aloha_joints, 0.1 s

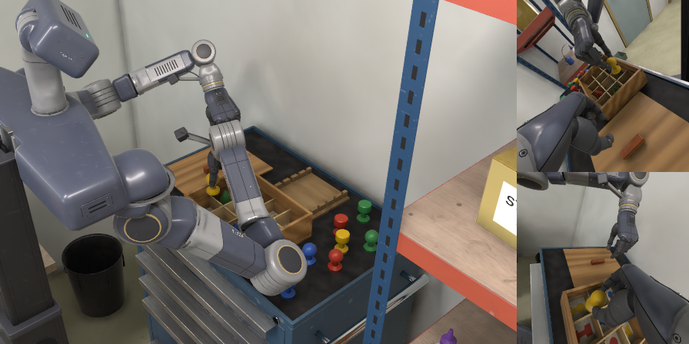R joints 31 58 -68 114 57 -80 28, 409 16 141, -11 17 -98, 72 69 4, 17, tips 15 24 124, 15 67 126, 7 45 65, -10 42 58, -22 41 52. L joints 33 71 -60 62 97 -98 -75, 532 154 128, 0 -3 -100, 22 97 -3, 18, tips 15 -24 124, 15 -70 125, 6 -43 74, -10 -40 66, -22 -39 59. Torso joints 686. Base. Camera -350 -1043 1090, 53 62 -58, 76 -65 0
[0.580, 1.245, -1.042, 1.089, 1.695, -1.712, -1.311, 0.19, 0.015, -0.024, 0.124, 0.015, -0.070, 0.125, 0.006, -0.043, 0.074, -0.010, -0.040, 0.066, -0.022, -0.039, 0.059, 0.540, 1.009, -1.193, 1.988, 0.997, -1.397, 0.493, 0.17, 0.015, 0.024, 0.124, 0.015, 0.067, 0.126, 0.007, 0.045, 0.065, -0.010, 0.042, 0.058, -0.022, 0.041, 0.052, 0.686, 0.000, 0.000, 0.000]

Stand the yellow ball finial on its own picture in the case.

[0.580, 1.244, -1.043, 1.089, 1.695, -1.711, -1.311, 0.19, 0.015, -0.024, 0.124, 0.015, -0.070, 0.126, 0.006, -0.043, 0.074, -0.010, -0.040, 0.066, -0.021, -0.039, 0.059, 0.526, 0.948, -1.262, 1.985, 0.916, -1.352, 0.506, 0.01, 0.016, 0.032, 0.123, 0.016, 0.060, 0.124, 0.007, 0.045, 0.065, -0.010, 0.042, 0.058, -0.021, 0.041, 0.052, 0.686, 0.000, 0.000, 0.000]
